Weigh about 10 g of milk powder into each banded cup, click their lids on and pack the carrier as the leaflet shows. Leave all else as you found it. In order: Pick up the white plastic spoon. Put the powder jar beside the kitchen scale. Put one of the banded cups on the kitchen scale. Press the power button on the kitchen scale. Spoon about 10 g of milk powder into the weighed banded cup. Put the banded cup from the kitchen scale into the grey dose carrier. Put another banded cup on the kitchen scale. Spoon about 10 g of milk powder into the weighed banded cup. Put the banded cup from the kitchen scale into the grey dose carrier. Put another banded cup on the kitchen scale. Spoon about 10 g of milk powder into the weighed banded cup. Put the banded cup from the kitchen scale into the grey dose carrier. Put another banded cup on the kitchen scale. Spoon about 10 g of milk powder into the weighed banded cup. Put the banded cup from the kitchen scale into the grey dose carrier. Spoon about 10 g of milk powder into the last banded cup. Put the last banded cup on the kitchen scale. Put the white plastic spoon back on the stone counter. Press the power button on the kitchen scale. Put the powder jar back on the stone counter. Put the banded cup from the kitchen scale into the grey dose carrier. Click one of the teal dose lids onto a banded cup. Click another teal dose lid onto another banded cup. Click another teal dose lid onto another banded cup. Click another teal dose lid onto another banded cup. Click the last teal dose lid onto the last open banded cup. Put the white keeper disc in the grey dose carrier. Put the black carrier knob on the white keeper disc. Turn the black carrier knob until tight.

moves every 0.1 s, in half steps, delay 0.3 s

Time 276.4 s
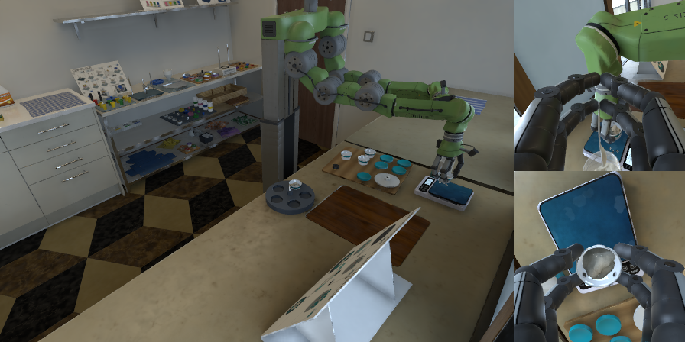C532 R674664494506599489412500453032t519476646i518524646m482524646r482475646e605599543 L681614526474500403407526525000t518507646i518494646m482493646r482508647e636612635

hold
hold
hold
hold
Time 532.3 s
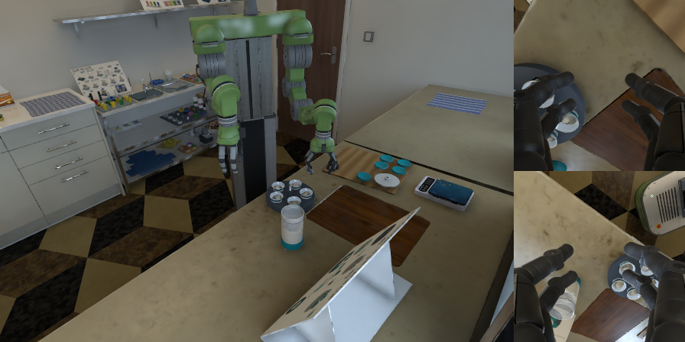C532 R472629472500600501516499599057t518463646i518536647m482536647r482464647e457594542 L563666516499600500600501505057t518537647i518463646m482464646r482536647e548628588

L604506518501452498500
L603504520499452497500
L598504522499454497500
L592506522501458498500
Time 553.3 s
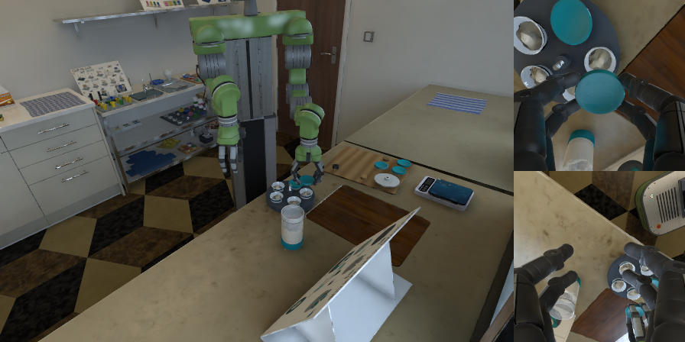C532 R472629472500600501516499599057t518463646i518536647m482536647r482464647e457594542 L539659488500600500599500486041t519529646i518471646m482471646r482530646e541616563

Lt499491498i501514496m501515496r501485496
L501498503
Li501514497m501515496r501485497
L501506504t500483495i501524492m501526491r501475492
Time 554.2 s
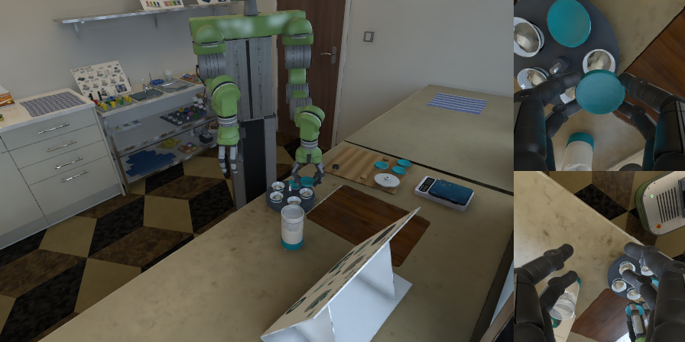C532 R472629472500600501516499599057t518463646i518536647m482536647r482464647e457594542 L539664490500600500599500486040t519528646i518473646m482472645r482529646e541619565

L501528509
L501522504i501536484m501537484r501462484
L499520502i501536484m501537484r501462484
L499520502i501536484m501537484r501462484
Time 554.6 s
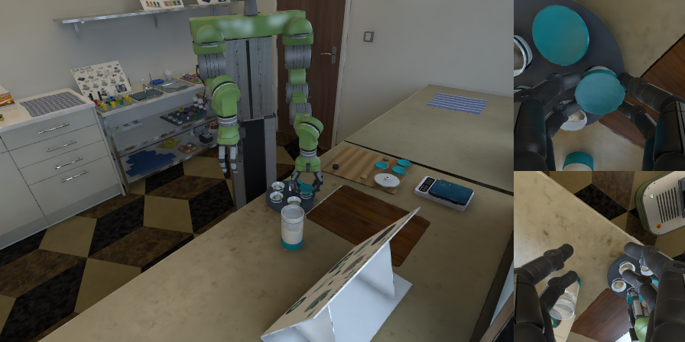C532 R472629472500600501516499599057t518463646i518536647m482536647r482464647e457594542 L540675493500600500599500486039t519528646i518472646m482472645r482529646e541626569

L499518502i501536484m501537484r501462484
L501524504i501536484m501537484r501463484
L501526504i501536485m501537484r501463484
hold
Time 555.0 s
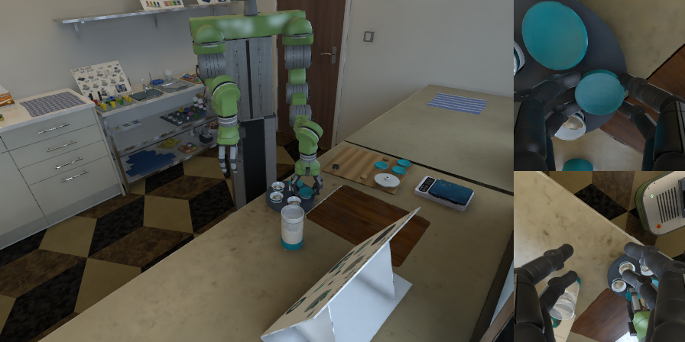C532 R472629472500600501516499599057t518463646i518536647m482536647r482464647e457594542 L540677493500600499599500486039t519528646i518472645m482472645r482529646e541628569

L501518503
L501508504
L501494504
L501478503
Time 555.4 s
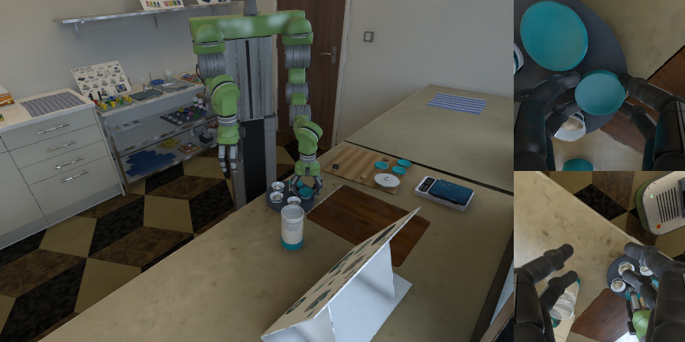C532 R472629472500600501516499599057t518463646i518536647m482536647r482464647e457594542 L540677493500600499599500486039t519528646i518472645m482472645r482529645e541628569

L501464503
L500464506
L500476506
hold
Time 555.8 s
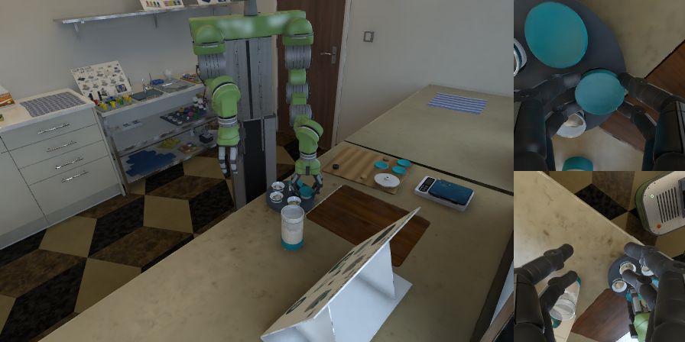C532 R472629471500600501516499599057t518463646i518536647m482536647r482464647e457594542 L540673492500600500599500486039t519528646i518472645m482472645r482529645e541626569

L500496500
hold
hold
hold
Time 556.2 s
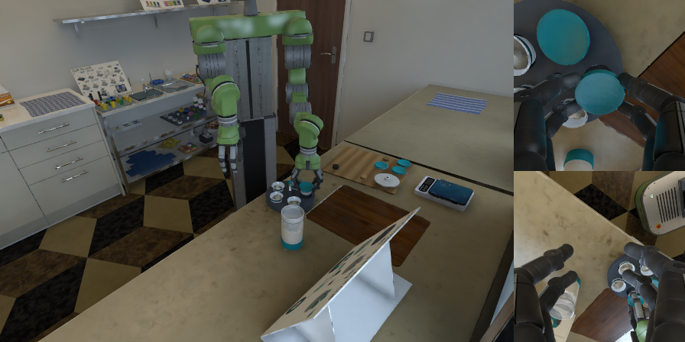C532 R472629472500600501516499599057t518463646i518536647m482536647r482464647e457594542 L540670493500600500599500486039t519528646i518472645m482472645r482529645e541625568

hold
L499514504501500498500
L499528502
L499530502
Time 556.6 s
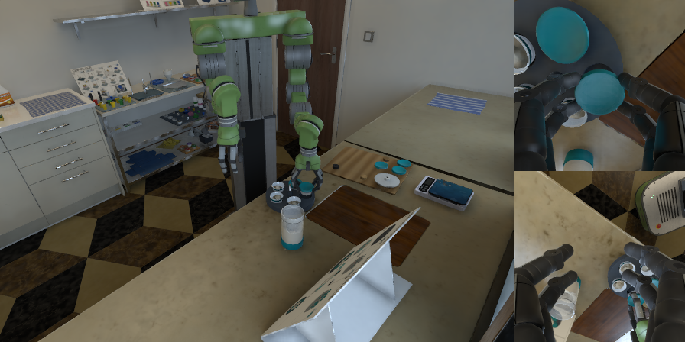C532 R472629472500600501516499599057t518463646i518536647m482536647r482464647e457594542 L540670493500600500599500486039t519528646i518472645m482472645r482529645e541624568

L499524502t499480494i500529490m500529490r500471490
Lt500493499i500510498m500510498r500490498
Lt500501500i500499500m500500501r500501500
L501500504t500501500m500499500
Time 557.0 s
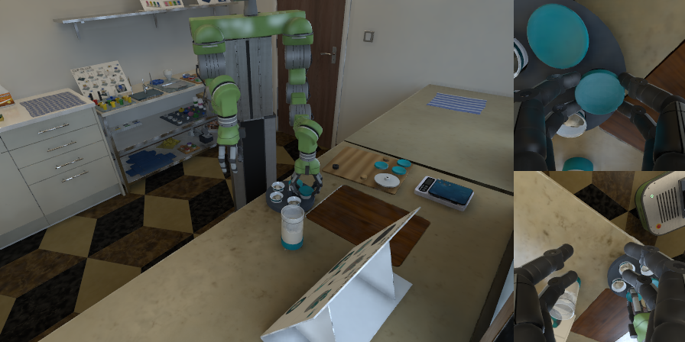C532 R472629472500600501516499599057t518463646i518536647m482536647r482464647e457594542 L539676493501600501599500486040t519528646i518472646m482472645r482529645e541627569

Lt500501500i500499500m500499500r500501500
Lt500501500i500499500m500499500r500501500
Lt500502500i500498500m500498500r500502500
Li500498500
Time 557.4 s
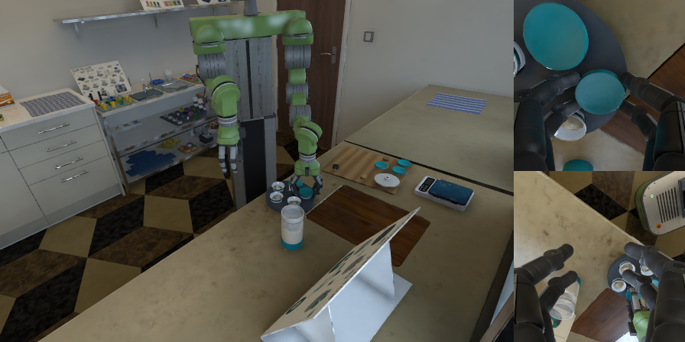C532 R472629472500600501516499599057t518463646i518536647m482536647r482464647e457594542 L539677493500600500599500486044t520530646i518470646m482469646r482532646e541628569

Lt500502499m500498499
Lt500501500
Lt499501500i500498500m500499500
Lm500499501
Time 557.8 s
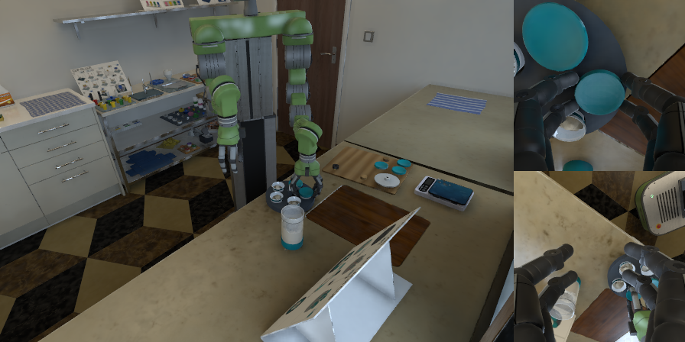C532 R472629472500600501516499599057t518463646i518536647m482536647r482464647e457594542 L539677493500600500599500486048t520532646i518468646m482468646r482533646e541628569

Lt499501500m500499501r500501500
Lr500501501
Li500499501
L499496502t500501501
L499482502
L505466504t500503500i500497500m500497500r500503500
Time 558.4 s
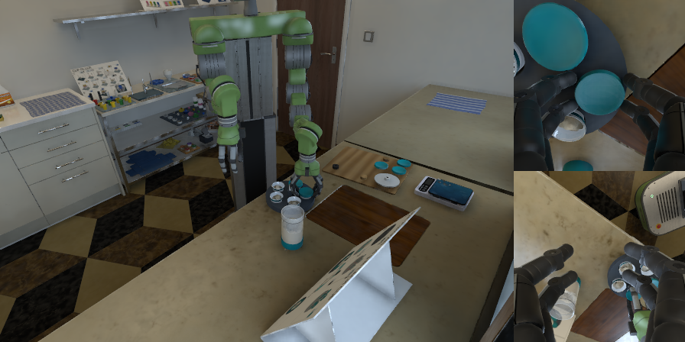C532 R472629472500600501516499599057t518463646i518536647m482536647r482464647e457594542 L539677493500600500599500486052t518534646i518466646m482466646r482534647e541628569

L523454514500496500500
L544452527500488500500t500502500r500502500
L570470542500480500500i500499500
L590488553500476500500
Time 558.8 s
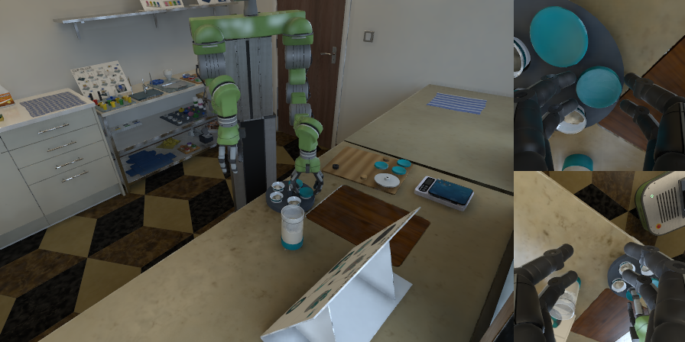C532 R472629472500600501516499599057t518463646i518536647m482536647r482464647e457594542 L541671494500600500599500487057t518536646i518464647m482464646r482536647e542625569

L599498556502474501500
L599500556502472501500
L599500556501472498500
L600502554501472498500e527498528
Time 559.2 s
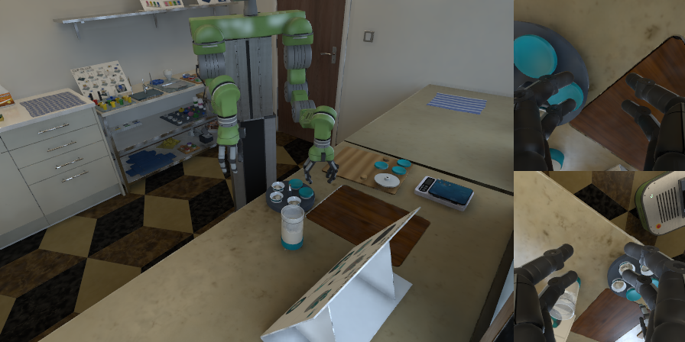C532 R472629472500600501516499599057t518463646i518536647m482536647r482464647e457594542 L559667503500600500600500504058t518537647i518463647m482463646r482537647e548625577

L598502554503472499500e528496522
L600502554503472499500e528500518
L599504556501472498500e529502514
L598502554501474498500e530500512
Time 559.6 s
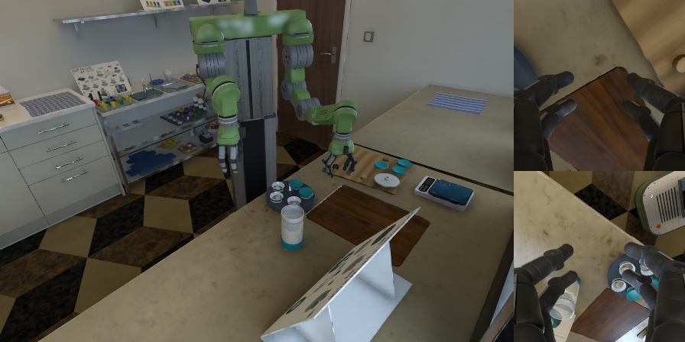C532 R472629472500600501516499599057t518463646i518536647m482536647r482464647e457593542 L580667515500600500597500525058t518537647i518463647m482463646r482537647e554626584

L597502556501474498500e533500509
L597502558501474498500e534500507
L595502557501472498500e536498506
L592502558500472500500e539498504
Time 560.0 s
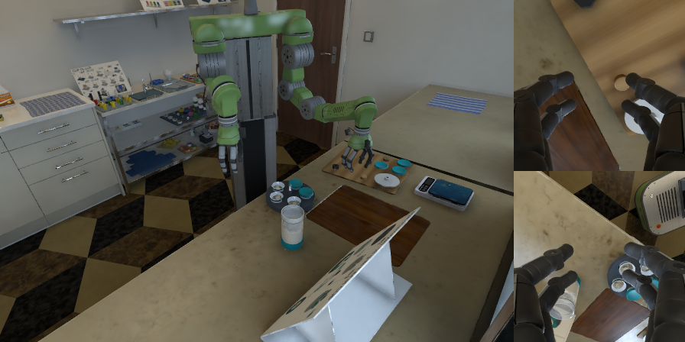C532 R472629472500600501516499599057t518463646i518536647m482536647r482464647e457594542 L602668526500600500590500544058t518537647i518463647m482463646r482537647e560626588

L592500558501474498500e540494505
L585500554501476498500
L565500540501482498500
L542500527501488498500
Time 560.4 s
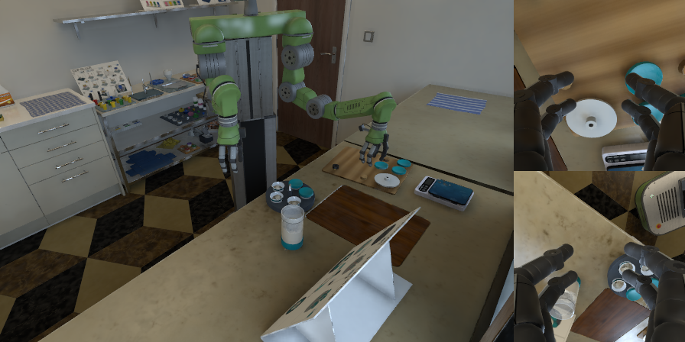C532 R472629472500600501516499599057t518463646i518536647m482536647r482464647e457594542 L623669538499600500579501561058t518537647i518463647m482463646r482537647e569625589

L518498515
L503498505501498498500
hold
hold
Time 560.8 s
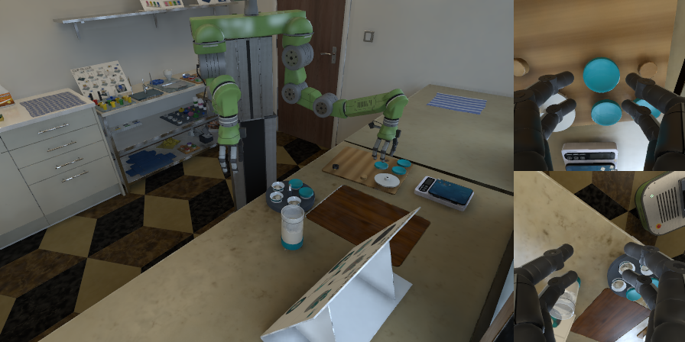C532 R472629472500600501516499599057t518463646i518536647m482536647r482464647e457594542 L634669544499600500573501569058t518537647i518463647m482463646r482537647e574624590

hold
L497498501
L496498501
hold
L496498501
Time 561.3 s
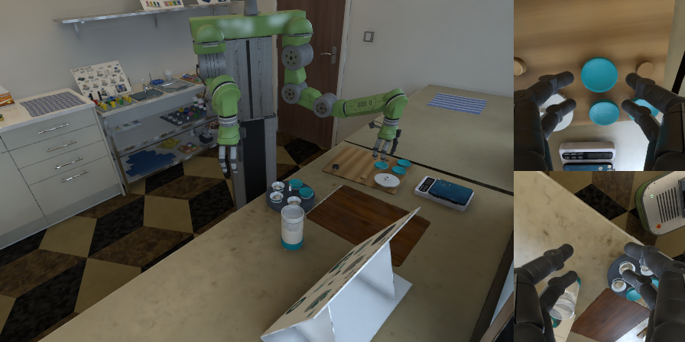C532 R472629472500600501516499599057t518463646i518536647m482536647r482464647e457594542 L634669544500600500572500569058t518537647i518463647m482463646r482537647e574625590

hold
hold
hold
L497512503500504500500
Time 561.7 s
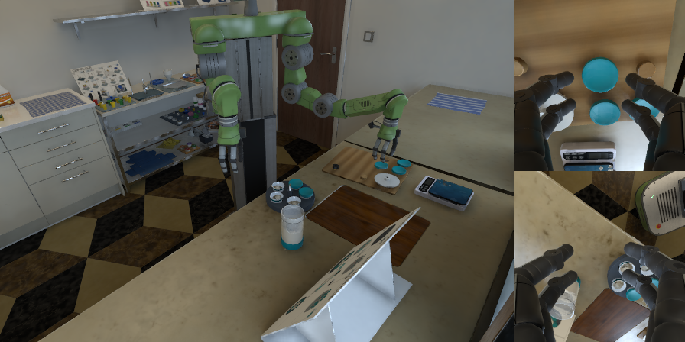C532 R472629472500600501516499599057t518463646i518536647m482536647r482464647e457594542 L633669544500600500572500569058t518537647i518463647m482463646r482537647e574625590

L498526506498508499500
L498540506498508499500
L499546504500508500500
L497542501
L497530501
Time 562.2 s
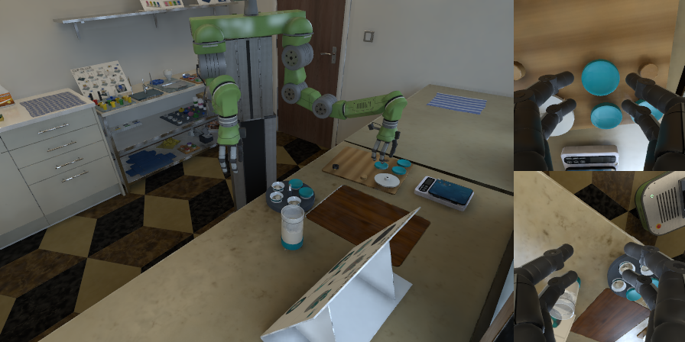C532 R472629472500600501516499599057t518463646i518536647m482536647r482464647e457594542 L633673545500600500575500566058t518537647i518463647m482463646r482537647e573628591

L497516501498500499500
hold
hold
Lt500497500i500503500m500503500r500497500
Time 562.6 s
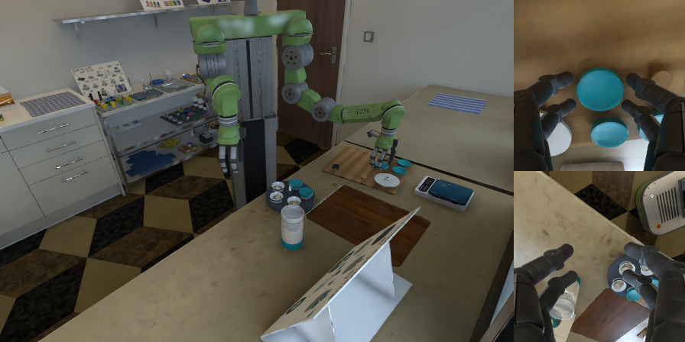C532 R472629472500600501516499599057t518463646i518536647m482536647r482464647e457594542 L633681545500600500577500564058t518537647i518463647m482463646r482537647e572631591

Lt500491500i500508500m500508500r500491500
Lt500488500i500512500m500512500r500488500
Lt500489500i500512500m500511500r500489500
Lt500497499i500505499m500505499r500495499
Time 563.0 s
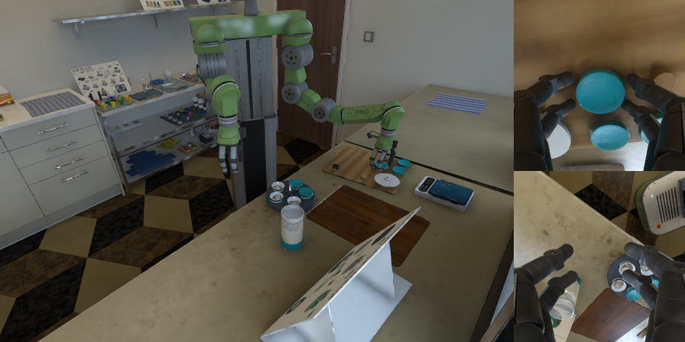C532 R472629472500600501516499599057t518463646i518536647m482536647r482464647e457594542 L633682545500600500577501564056t518536647i518464647m482464646r482535647e572631591

Lt500494497i500512496m500511497r500489496
Lt500489496i500518494m500517495r500483494
Li500516495
L499496502m500515496r500484496
L499490502
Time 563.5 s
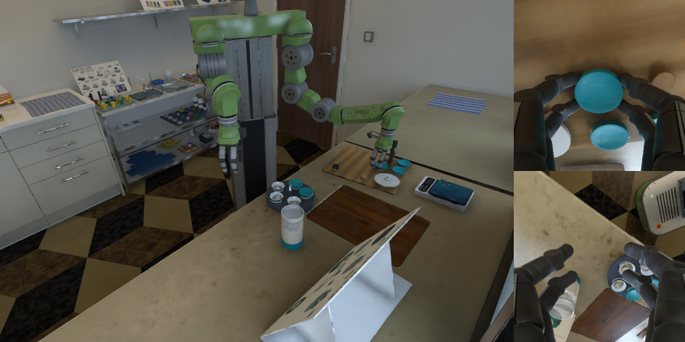C532 R472629472500600501516499599057t518463646i518536647m482536647r482464647e457594542 L633682545500600500577500564044t519530646i518470647m482470646r482530647e572631591

L499480502
L497468503
L497462503
L497466501
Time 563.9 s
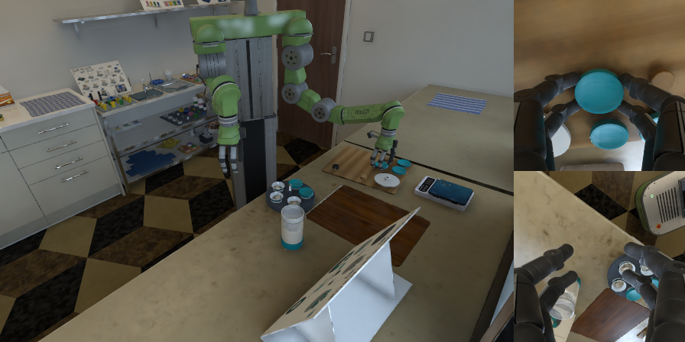C532 R472629472500600501516499599057t518463646i518536647m482536647r482464647e457594542 L633680545500600499577500564043t519529646i518470646m482470646r482529646e572630591

L497476501
L497486501
hold
L499498502
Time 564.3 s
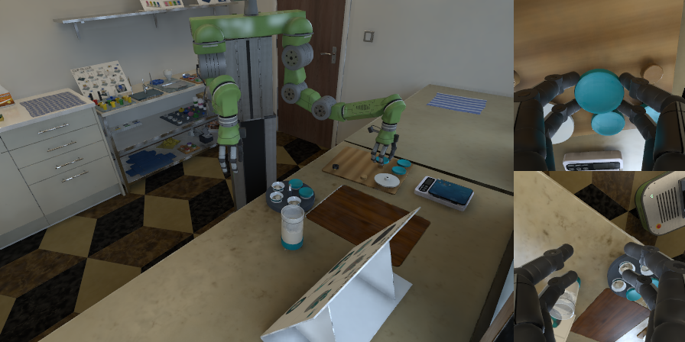C532 R472629472500600501516499599057t518463646i518536647m482536647r482464647e457594542 L633673545500600499577500564043t519529646i518470646m482470646r482529646e573627591

hold
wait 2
L485496495
L467492485500502500500
L441488470500504500500
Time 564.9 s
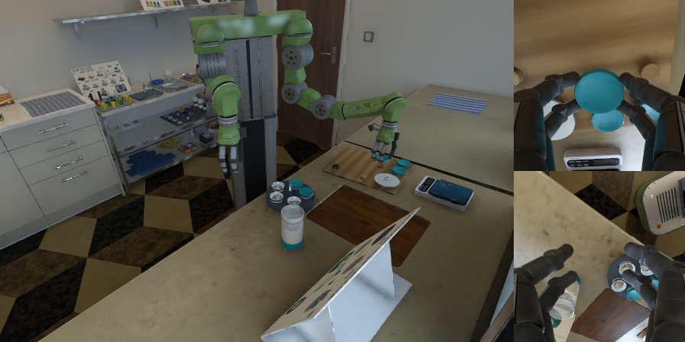C532 R472629472500600501516499599057t518463646i518536647m482536647r482464647e457594542 L633673545500600499577501564043t519529646i518470646m482470646r482529646e573627591

L418486460500504500500
L408482454500504500500
L404482453500504500500
L402482453500504500500
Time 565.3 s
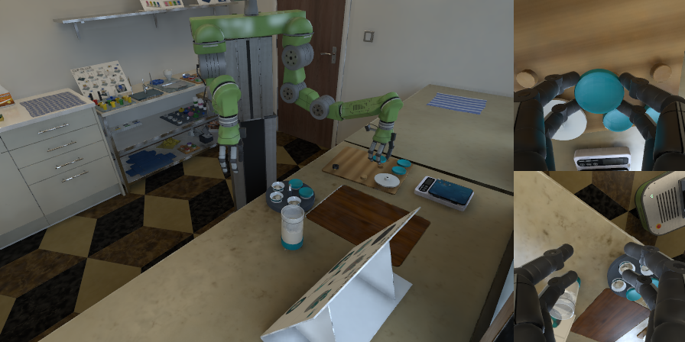C532 R472629472500600501516499599057t518463646i518536647m482536647r482464647e457594542 L624671540500600500578500563043t519529646i518470646m482470646r482529646e567628591

L404484451499506502500
L406484452
L404484451501504503500
L404484453501506503500
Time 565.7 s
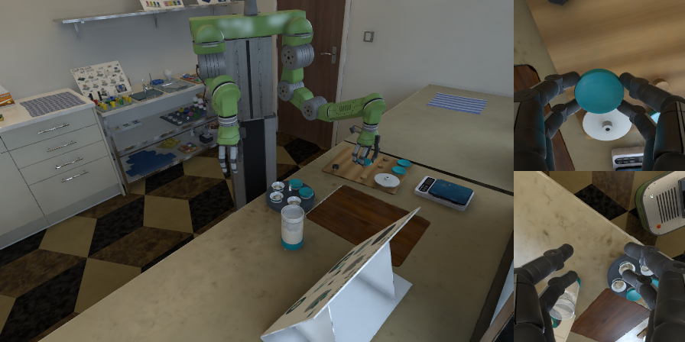C532 R472629472500600501516499599057t518463646i518536647m482536647r482464647e457594542 L603667530501600500580499560043t519529646i518470646m482470646r482529646e559628590

L404482451499506502500
L406484452
L404484453499504502500
L404486453500506500500
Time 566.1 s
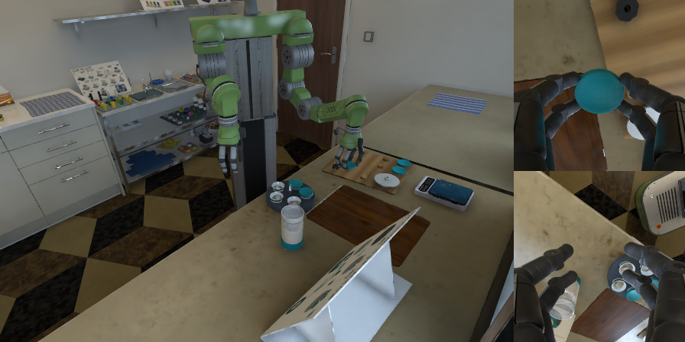C532 R472629472500600501516499599057t518463646i518536647m482536647r482464647e457594542 L583664519500600500582499557043t519529646i518470646m482470646r482529646e553626586

L404486453497506501500
L405490456497504501500
L403492455499504502500
L403494455499506502500
